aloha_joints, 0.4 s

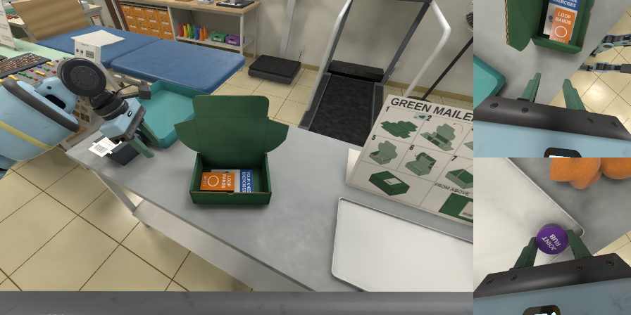R joints 74 118 -99 122 82 -45 66, 160 -570 28, 0 0 -100, -87 -49 0, 58. L joints 87 45 -53 92 88 -95 -49, 537 235 181, 0 -34 -94, -100 1 -1, 44. Torso joints 444. Base. Head 0 49. Camera 171 0 554, 66 0 -75, 0 -100 0
[1.522, 0.779, -0.929, 1.607, 1.530, -1.661, -0.851, 0.40, 1.293, 2.067, -1.720, 2.128, 1.426, -0.780, 1.154, 0.53, 0.444, 0.000, 0.000, 0.000, 0.002, 0.852]

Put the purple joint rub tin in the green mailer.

[1.524, 0.777, -0.929, 1.604, 1.529, -1.662, -0.851, 0.40, 1.325, 2.144, -1.448, 2.269, 1.556, -1.037, 1.208, 0.43, 0.444, 0.000, 0.000, 0.000, -0.001, 0.851]
